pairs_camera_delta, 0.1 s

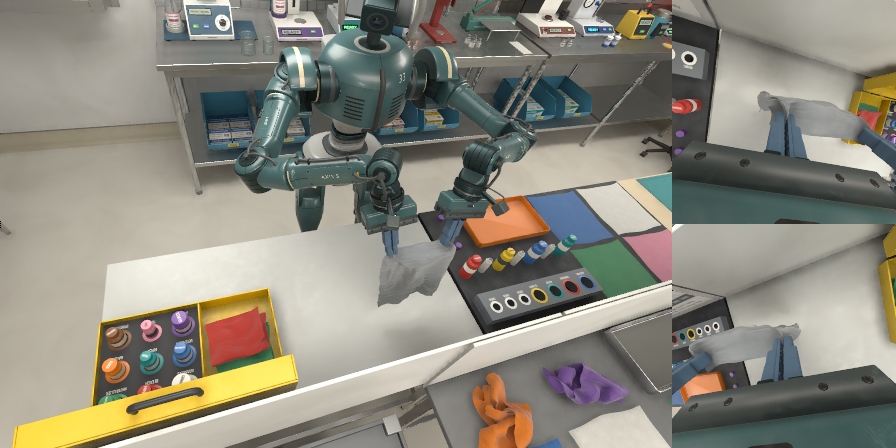R 126 57 796, 15 81 57, -96 25 -10, 3. L 268 39 835, -19 85 48, -92 2 -39, 2. Base. Camera 961, 13 -62 -77

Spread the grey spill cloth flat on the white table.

R: position x=-3 y=+20 z=+19 rotation rx=-0.1 ry=+0.0 rz=+0.1 grip=+1 | L: position x=-2 y=+20 z=+19 rotation rx=-0.4 ry=+0.1 rz=-0.2 grip=+1 | base forward=+0 left=+0 turn_left=+0.0
